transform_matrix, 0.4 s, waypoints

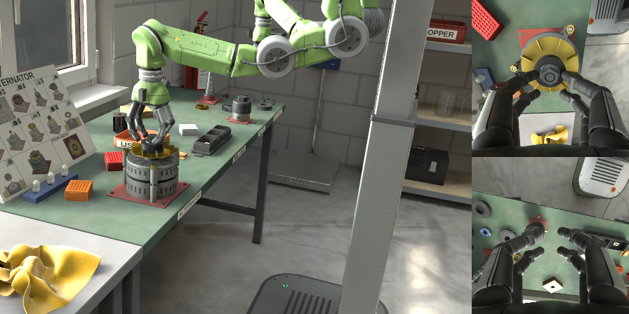R 397 -412 242, 0 0 -100, -24 97 0, 23, tips 18 -19 146, 18 20 147, -18 19 146, -18 -19 147. L 475 320 164, 0 0 -100, -100 6 0, 34, tips 18 25 146, 18 -25 146, -18 -25 147, -18 25 147. Base. Camera -118 1477 614, 27 -89 -36, -94 -32 8
right matrix: -0.972 -0.236 -0.003 0.397 -0.236 0.972 -0.001 -0.412 0.004 0.000 -1.000 0.242; gripper: 0.023; thumb: 0.018 -0.019 0.146; index: 0.018 0.020 0.147; middle: -0.018 0.019 0.146; ring: -0.018 -0.019 0.147
left matrix: -0.058 -0.998 -0.004 0.475 -0.998 0.058 -0.002 0.320 0.002 0.004 -1.000 0.164; gripper: 0.034; thumb: 0.018 0.025 0.146; index: 0.018 -0.025 0.146; middle: -0.018 -0.025 0.147; ring: -0.018 0.025 0.147
base: 0.000 0.000 0.000

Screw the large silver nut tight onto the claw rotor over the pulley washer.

right matrix: -0.972 -0.236 -0.004 0.397 -0.236 0.972 0.000 -0.413 0.004 0.000 -1.000 0.242; thumb: 0.018 -0.020 0.146; middle: -0.018 0.018 0.146
left matrix: 0.747 -0.665 -0.003 0.461 -0.665 -0.747 -0.005 0.314 0.001 0.006 -1.000 0.164; index: 0.018 -0.026 0.146
